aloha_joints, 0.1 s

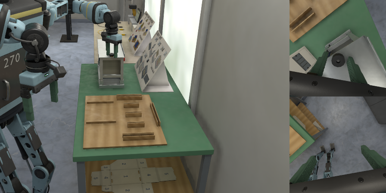R joints -21 135 30 107 124 -71 36, 425 -323 328, 0 0 -100, 0 -100 0, 110. L joints 84 102 -78 119 91 -84 -94, 280 523 208, 1 0 -100, -94 35 -1, 47. Torso joints 504. Base. Camera 930 -980 772, -25 86 -45, 95 31 5
[1.461, 1.786, -1.355, 2.073, 1.591, -1.466, -1.634, 0.43, -0.374, 2.362, 0.529, 1.871, 2.163, -1.231, 0.623, 1.00, 0.504, 0.000, 0.000, 0.000]

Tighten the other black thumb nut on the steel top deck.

[1.435, 1.784, -1.336, 2.071, 1.592, -1.462, -1.169, 0.43, -0.378, 2.363, 0.529, 1.869, 2.163, -1.230, 0.622, 1.00, 0.505, 0.000, 0.000, 0.000]
